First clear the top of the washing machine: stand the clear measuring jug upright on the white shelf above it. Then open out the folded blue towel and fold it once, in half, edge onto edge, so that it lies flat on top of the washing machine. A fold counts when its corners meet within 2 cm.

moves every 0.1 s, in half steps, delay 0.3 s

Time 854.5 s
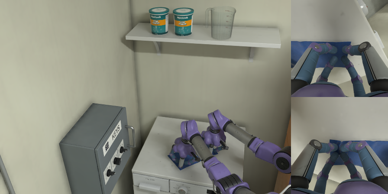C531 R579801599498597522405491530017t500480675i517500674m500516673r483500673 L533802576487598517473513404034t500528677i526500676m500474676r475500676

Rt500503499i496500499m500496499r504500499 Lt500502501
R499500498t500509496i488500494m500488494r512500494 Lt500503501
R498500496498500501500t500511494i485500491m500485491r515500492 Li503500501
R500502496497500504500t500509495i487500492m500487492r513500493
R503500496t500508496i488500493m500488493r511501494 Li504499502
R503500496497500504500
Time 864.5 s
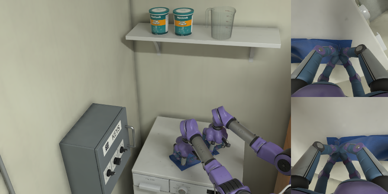C531 R579796598491598519406485530004t500486674i511500673m500510673r491498672 L537797574494598521474519405009t500515675i513499674m500486674r488501674

Lm500502499
R500496500499500503500 L500496500502502499500
R500488500498500505500 L500490500503502496500
R503474501495498512500 L497476499505502493500
R505460502493496517500 L497460499510502488500
R507448501491496521500 L496448497510504485500
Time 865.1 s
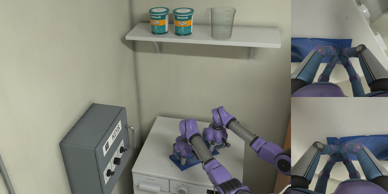C531 R578796598490598519406485531004t500486674i511500673m500510673r491498672 L537796575495598521473519405008t500515675i513499674m501487674r489501674

R507442496491494521500 L498442496510504485500t500497499i496501498m499504498r503499498
R509440495491494518500 L499438494509504486500t500495498i493501497m499506497r506499497
R508438489493496513500 L503434489506502490500t500493497i491501495m499508495r508499495
R510434485493498508500 L506432486501502493500t500491496i488501493m499511494r511499494
R510432481 L509432482t500490494i485502491m499513492r513499492
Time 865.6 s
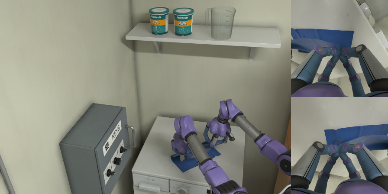C531 R579785597476596513408473529004t500486675i511500673m500510673r491498672 L537785574505596529473529408008t500515675i513499674m501487674r489501674

R512432480496498500500 L511432478498502496500t500488493i483502489m499516490r515499490
R511432478496498500500 L512434476
R511434478497500504500 L512436476501500497500
R513436477499500507500 L513438477505500497500r514499491
R514440475499498512500 L514440475511498499500
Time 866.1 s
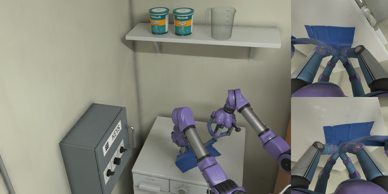C531 R582768593469595508410468528004t500486675i511500673m500510673r491498672 L539768570510595531474533409005t500513675i512498674m501488674r491501673

R515444476500498518500 L514444475515498499500
R516450475502500521500 L515450474518498500500
R515454476502500521500 L512454476520498499500
R513462482500498518500 L509464479517498498500
R508476489499498512500 L506476486511500499500
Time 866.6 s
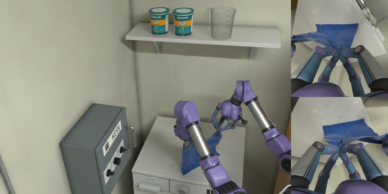C531 R585750586458590508414458527004t500486675i511500673m500510673r491498672 L543750563511591540475542413004t500512675i512497674m501488674r491501673

R503488494499500507500 L503488494504500500500
Lt500494497i490503495m499508496r507499496
Lt500498499i496503498m499502499r501499500
hold
L500500500i495502498m500503499
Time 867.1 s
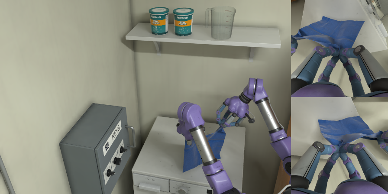C531 R587743583448585509419447527004t500486674i511500673m500510673r491498672 L544743560511586550476551417004t500512675i512497674m501489674r491501673

Lr503499499
hold
Lt500496498
hold
Li494502497
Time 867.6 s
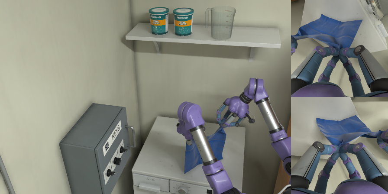C531 R587743583447585508419447527004t500486674i511500673m500510673r491498672 L544743560511586550476551417007t500514676i513498676m500488675r490501674

hold
hold
hold
hold
hold
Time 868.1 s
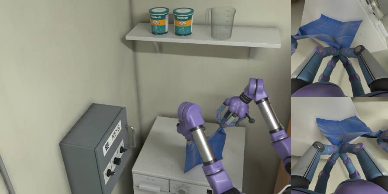C531 R587743583448585508419447527004t500486675i511500673m500510673r491498672 L544743560511586550476551417007t500514677i513498676m500488675r490501675

hold
hold
hold
hold
R497504506504502498500 L497504506501500502500
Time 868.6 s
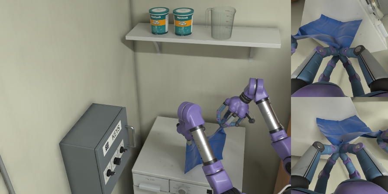C531 R587743583448585508419447527004t500486674i511500673m500510673r491498672 L544743560511586550476551417007t500514677i513498676m500488675r490501675

R491508516507504496500 L492510515502498504500
R482518530513508491500 L486518533501496506500
R474528541519512488500 L479526545500494509500
R467536549521514489500 L472534553501494511500t500494497i493502496m500506497r505499497
R467540554522514491500 L471540556504494512500t500493496i490502494m500508495r507499495
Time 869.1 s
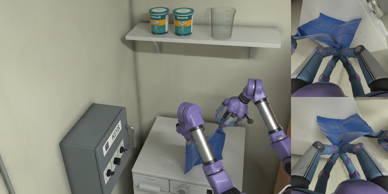C531 R586744585449585512419448527004t500486675i511500673m500510673r491498672 L543744562509586550476551417007t500514677i513498676m500488675r490501675

R468546555523510492500 L471548556507494514500t500491495i488502493m500510494r510499494
R467552554523508497500 L471552556512494514500t500490494i485502491m500513492r512499493
R469558553521504500500 L470558554514494513500t500488493i483502490m500515491r513499492
R471560552520502503500 L472562553515496512500t500487492i481502488m500517489r515499490
R471562552521502505500 L472562553515496512500
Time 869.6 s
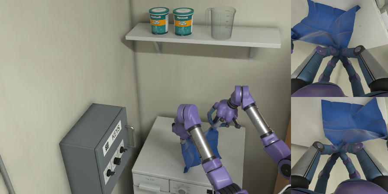C531 R579755599460586532417451526004t500486674i511500673m500510673r491498672 L536755576498585552475550417005t500513676i512498675m500489674r491501674

R471562552521502505500 L471562552515496512500t500487492
R473562551521502505500 L473560551515496512500
R473558551520502503500 L474558550515496512500
R473554548520502503500 L473554548514496513500
R474550545519502501500 L474550545513496511500
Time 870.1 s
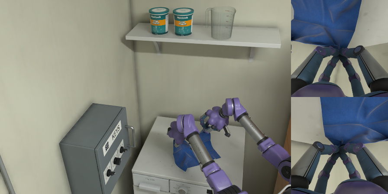C531 R571770613459578547418446519004t500486674i511500673m500510673r491498672 L528770590489578561472557422003t500513676i512498675m500490674r492501673

R477550542518502500500 L476548544513494511500
R477546542518502500500 L478546543510494511500
R477544542518502500500 L480544543510496511500
R479544541518502500500 L479542541510496511500
R480540540515502499500 L479540538509496509500
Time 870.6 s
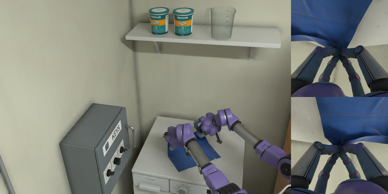C531 R564783626459570559419443512004t500486674i511500673m500510673r491498672 L521783603479570568469562427003t500513676i512498675m500490674r492501673

R481538537513500500500 L483536536509496509500
R487526527511500499500 L487528527
R492518515507500501500 L492518515505498504500
L495506507
Lt500489493i484502490m500513492r512499492
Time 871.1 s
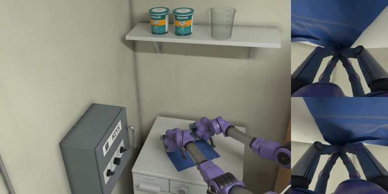C531 R558794637461562569418443505004t500486674i511500673m500510673r491498672 L516794614471563572466564431003t500513676i512498675m500490674r492501673

Lt500494497i491502495m500505497r505499497
Lt500496498i494502497m500502499r502499499
hold
Lm500504498
hold
hold
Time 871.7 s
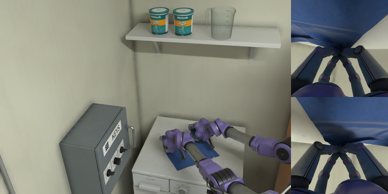C531 R558795637461560569418442504004t500486674i511500673m500510673r491498672 L515795615470561573466565432006t500513677i513498676m500488675r491501674

Rt500509495 Li494502497
Rt500501498i496500496m500496496r502502497 Lt500503500i502502499m500497500r495499501
Rt500486502i514500503m500515503r484502504 Lt500516502i516502502m500483503r481499504
Rt500476504i527500505m500528505r471501506 Lt500525502i526502503m500474504r472499504
Rt500476505i528500506m500528506r472501507 Li524501503m500476503r474500503
Ri519500504 Lm500485502r484500502
Rt500495501 Lt500504500
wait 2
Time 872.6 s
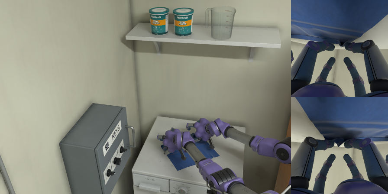C531 R558795637461560569418442504053t500463679i535500678m500535678r465500678 L515795615470561573466565432053t500537679i536500678m500464678r464500678

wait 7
L500498500
R500492500499500498500 L499492498500502500500
R500482500499498498500 L499482498497504499500
R502466499498496496500 L498468496496506500500
R506454499497494495500 L499452494494508501500
R510446493494490492500 L501450486489512501500
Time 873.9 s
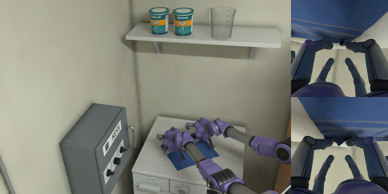C531 R558793637461561569418443503060t500460679i540500679m500540679r461500679 L515793614471562573465564432059t500539679i539500679m500461679r461500679

R513452482490486489500 L503452480485518501500
R518464466485480485500 L510464468479526502500
R523476454483474480500 L515476456473534505500
R526488443480470475500 L521486446469540505500
R528494438477468474500 L524494442466544504500
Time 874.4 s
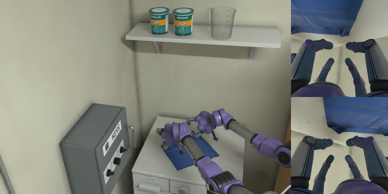C531 R560783634459567562414449499060t500460679i540500679m500540679r461500679 L516783611478568570457558431059t500539679i539500679m500461679r461500679

R526502434477466474500 L525504441465544503500
R526512434477466474500 L528514442465544503500
R525526432476468472500 L531526443465544503500
R524536431476468472500 L534536444466542504500
R520544431478470475500 L533542446466538504500
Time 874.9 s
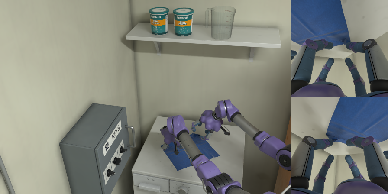C531 R567781618462584538408467481060t500460679i540500679m500540679r461500679 L523781596497585553431537438059t500539679i539500679m500461679r461500679

R517544439480474479500 L531542452470534502500
R511534453484480483500 L522532465478526501500
R507520471489488488500 L515522476485518501500
R504510486 L508510489
hold
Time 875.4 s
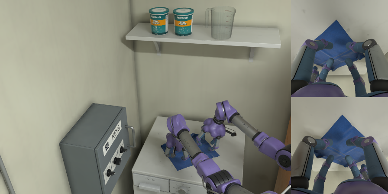C531 R573791599475596512410481461060t500460679i540500679m500540679r461500679 L532791581508596526411519459059t500539679i539500679m500461679r461500679

hold
hold
R501510502 L500506504500502500500
R501518502500502500500 L500514509500504500500
R501522502500504500500 L499520507
R501522502 L499522503
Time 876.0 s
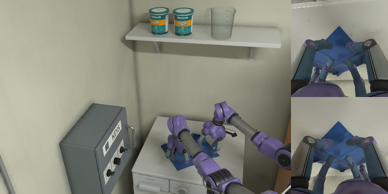C531 R573793597477597509410483460060t500460679i540500679m500540679r461500679 L533793580509597523409517462059t500539679i539500679m500461679r461500679

R503522501 L500522500
R500522500 L501522502
R500520500 L500522500
R499520498t500501500i499500500m500499500r501500500 L500520500t500499500m500501500r501500500
R501514497t500507497i492500497m500492497r508500497 L501516497t500494498i493500498m500508497r508500497
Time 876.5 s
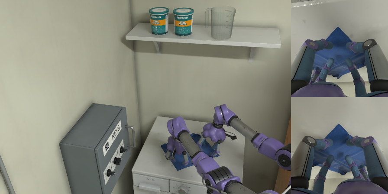C531 R574798598478597509409483461060t500460679i540500679m500540679r461500679 L533797581509597522409517463059t500539679i539500679m500461679r461500679

R502512495t500513495i482500493m500482493r518500493 L503510496t500495500i496500500m500505500r505500500
R502512492t500519492i473500487m500473487r527500487 L503510494
R502510492t500516493i477500488m500477488r524500488 L503510494t500499500i497500499m500503499r503500499
R502504495t500511496i485500493m500485493r516500493 L505510493t500491496i485500494m500516493r516500493
R502502495t500506498i493500498m500493498r507500498 L504510491t500484493i475500488m500526487r526500487
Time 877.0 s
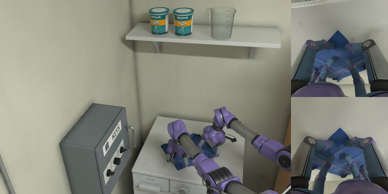C531 R574802597478597509409483461039t500470675i529500675m500529675r472500675 L533801581509597523408517463048t500533678i535500678m500466678r466500678

R503500494t500504500i496500501m500496501 L505508493t500485493i476500488m500524488r525500488
R502500492t500489509i515500512m500515512r484501512 L503502494t500489495i484500492
R502502495t500489509m500515511 L503500494t500494498i493500498m500507498r508500498
R502502495t500491505i510501506m500510506r489501507 L503500494m500506499
R504506495t500502499i491501496m500491496r509500496 L503502494t500495499i494500498r505499498
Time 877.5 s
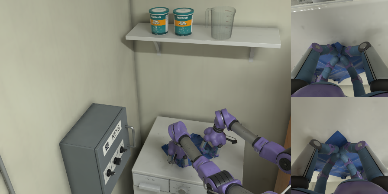C531 R575803596477597509409483461008t500484671i511499668m500512668r489499668 L533803579509597523409517463008t500517671i512500667m500489667r489500667

R505508493t500511494i479500489m500477487r523500487 L503502494t500496499i495500499m500505498r504499499
R504508491t500514493i477500487m500476486r525500486 L503502494t500501502i502500503m500498502r497499503
R502504492t500510495i485500491m500484491r516500491 L502500495t500503503i505500505m500496504r494499505
R503500496i489501493 L502502495t500502502i504500503m500497503r496498503
R503500496t500502500i495501498m500494498r505501498 L502502495t500500501i501500501m500500501r498499501
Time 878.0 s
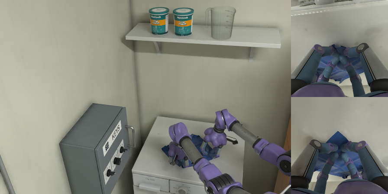C531 R575803594477597509409483461013t500482674i514500673m500514673r486500673 L534803577509597523409517463007t500516672i511500669m500489670r491501669

R503502496t500500501i498501500m500498500r502501500 L502502495i499500500m500502500r501499500
Rt500499501i499501500m500499500r500501500 L503502496t500499500i497500499m500503499r503500499
R502502495t500499506i503501507m500502507r498501507 L503502496t500497499i494500497m500506497r506500497
R502504495t500493504i507501504m500506504r493501504 L503502496t500496499i493500497m500507497r507500497
R502506495t500502499i494501497m500493496r506500497 L503502496t500498499i496500498m500504498r504500498
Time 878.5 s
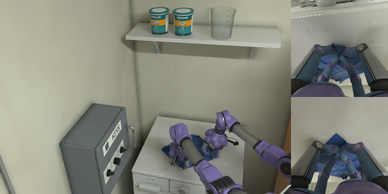C531 R576803593477597509409483461005t500486673i510499672m500511672r490499672 L535803576509597523409517463010t500516674i514500673m500486673r486500673

R502510495t500513492i478500486m500477485r522500485 L501502497t500500501i499500500m500501500r500499501
R503506496t500515493i476500486m500476485r524500485
R501502497r521500487 Lt500498499i496500498m500504498r503499498
L500502500t500495498i492500496m500508496r507500496
Lt500494497i490501494m500511494r510500494
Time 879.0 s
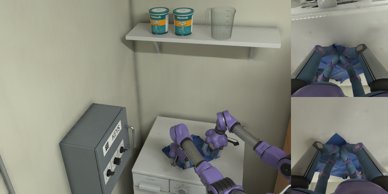C531 R576803592477597510409483461003t500488673i510500674m500511674r490500674 L535803575509597523409517463006t500514674i512500673m500489673r489501672

R499502498 L500500500t500492496i488501493m500512493r512500493
R499500498 L500498500t500494497i490501495m500508495r508499496
R500492500 L500490500t500500501i498501499m500501500r500498501
R500482500 L500480500t500499500
R500472500t500510494i483500489m500482489r518500489 L500472500i497501499
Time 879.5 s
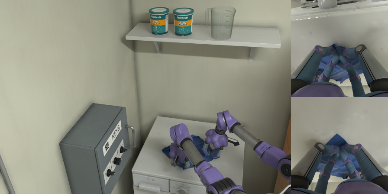C531 R576803592478597509409483461002t500489675i509500675m500510675r491500675 L535803575509597523409517463003t500513674i512499673m500490672r491502672

R500472500t500511493i481500487m500480487r519500487 L500472500t500497499m500503499r503499499
R501474502t500497504i503500504m500502504r497500504 L500474500
R500476500t500498504i502500504r498500504 L500476500i496500498m500504498
Rt500499503m500500503r499500503 L500486500i495500498m500505498
R500496500t500504501i496500501m500496501r504500501 Lt500496498
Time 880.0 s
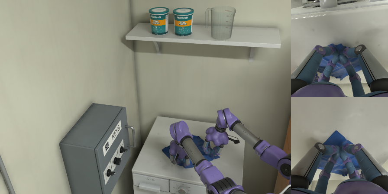C531 R576798591477597509409483461002t500489675i509500675m500510675r491500675 L535798575509597523409517463006t500515676i513500674m500489674r489501673

Rt500506500i495500500m500494500r505500500 Lr504499498
R500500500t500506499i494500499m500493499r506500499
Ri494500497m500493497r506500497
R500500500t500507496i491500495m500490494r509500495 L500500500
Rt500502498i497500497m500496496r503500497
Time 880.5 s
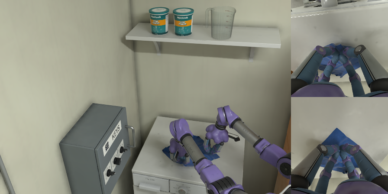C531 R576795592477597509409483461005t500488681i512500681m500512681r488500681 L535795575509597523409517463005t500514676i512499675m500489675r490501674

R498500501500502500500t500487499i512500499m500512498r488500499
R498502501499506498500t500476500i526500499m500526499r474500499
R496502502499508498500t500474499i528500499m500528499r472500499
R497502504499512498500t500482499
R496500505498514496500i511500500r489500500
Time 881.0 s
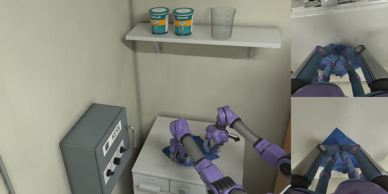C531 R576795592478597509409483462013t500483680i515500679m500515679r485500679 L535795575509597523409517463005t500514676i512499675m500489675r490501674

R496502505498516496500
R493502504498516496500
R495504503498518496500
R494502506497518495500
R496504505497518495500
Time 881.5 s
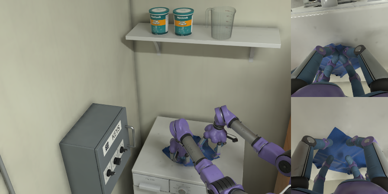C531 R575796593481598510405485474061t500460679i540500679m500540679r460500679 L535795575509597523409517463005t500514676i512499675m500489675r490501674

R496502505498516496500
R497502504499514498500
R497502504499512498500
R496502502499508498500
R496500502499504498500
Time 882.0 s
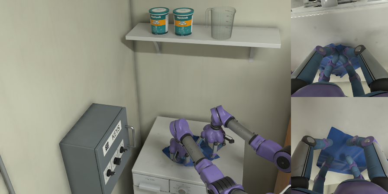C531 R574796594487599511401488489061t500460679i541500679m500541679r459500679 L535795575509597523409517463005t500514676i512499675m500489675r490501674

R498504501
R500512500500502500500
R502518499
R500520500
R500518500
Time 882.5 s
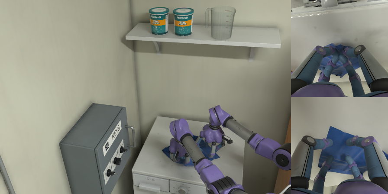C531 R573798594489599511401489495061t500460679i541500679m500541679r459500679 L535795575509597523409517463005t500514676i512499675m500489675r490501674

R500514500t500502500i498500500m500498500r502500500
R502510499t500503499i495500499m500495499r505500499 L502500499
R504508498t500510496i485500494m500485494r515500494
R503510496t500517493i475500489m500475489r525500489 L504502500
R503510496t500517493i475500488m500475488r525500488 L504502500
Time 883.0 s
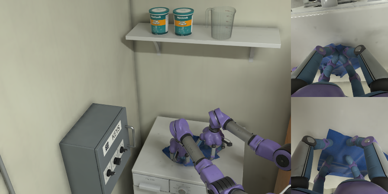C531 R574801594489599511401489495058t500462678i539500678m500539678r461500679 L535795575509597523409517463005t500514676i512499675m500489675r490501674

R502504495t500512495i483500492m500483492 L506502499
R503502496t500507498i491500497m500491497r509500497 L504502498
R503500496t500505500i495500500m500495500r505500500 L504504498i495501497
R503502496 L504504498m500505497
R502500495t500489508i517501511m500516511r483501511 L504502500
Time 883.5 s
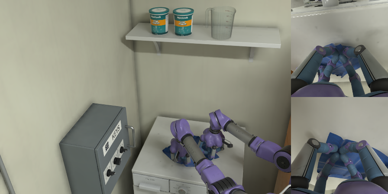C531 R574803593488599511401489495011t500482670i512499667m500512667r488499667 L536795574509597523409517463005t500514676i512499675m500489675r490501674

R502500495t500491506i510501507m500510507r490501507 L504502500
Rt500489507i514501509m500514509r486501509 L504502500
R503504496t500496502i501500501m500501501r499500501 L505502497
R503506494t500504498i489500495m500488494r511500495
R503508494t500513493i478500487m500475486r524500486 L504502500
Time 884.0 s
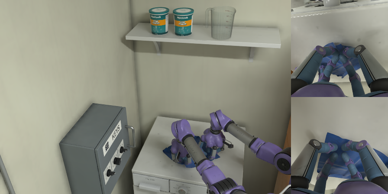C531 R575803592488599511401489495024t500478675i522500675m500522676r478500675 L537796574509597523409517463005t500514676i512499674m500489675r490501674

R503506494t500513493i478500487m500477486r523500486 L504502500
R503502496t500509496i486500492m500486492r514500492 L504502500
R503500496
Ri490502495m500490495r510501495 L502500499
R501502497t500494507i510501509m500510509r490501509
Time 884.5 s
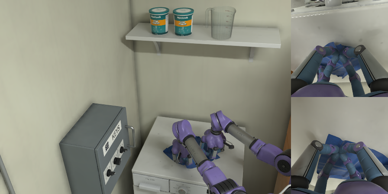C531 R576803591489599511401489495004t500486671i510498670m500510670r490499670 L539797574509597523409517463005t500514676i512499674m500489675r490501674

R504500498t500500506i507501508m500507508r493501508
R504502498t500501506i502501507m500501507r498501507
Rt500499503i501500503m500499502r501501502
R503510496t500501502i498500502m500495500r504500500
Rt500503501i497500501m500494499r506500500
